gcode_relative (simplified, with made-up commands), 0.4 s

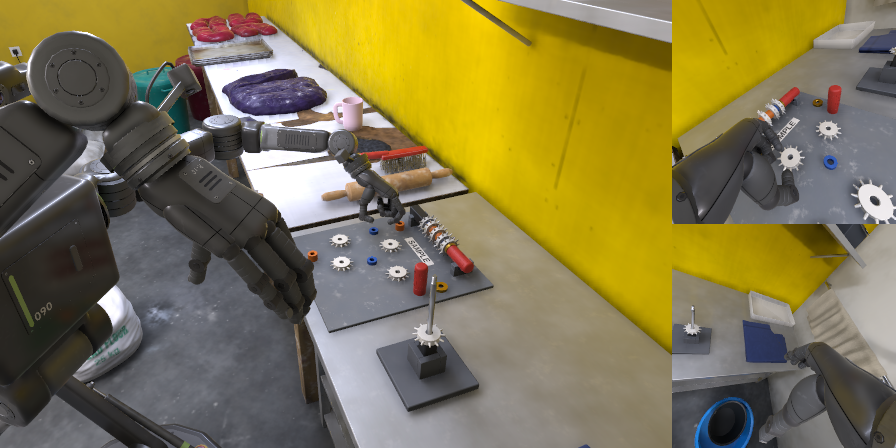R 550 -131 424, 0 0 -100, 100 0 0, 96, tips 15 -12 123, 21 106 124, 4 106 125, -13 107 122, -28 104 102. L 535 520 66, 5 -40 -92, -100 -9 -2, 19, tips 17 -24 106, 17 -71 107, 6 -44 75, -10 -40 66, -21 -40 60. Base. Camera 750 -445 731, -27 79 -55, 95 30 -4

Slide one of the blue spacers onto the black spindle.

T2 G91 G1 X-22.1 Y47.7 Z-19.4 A0.6 B-0.4 C-1.9 S18.9
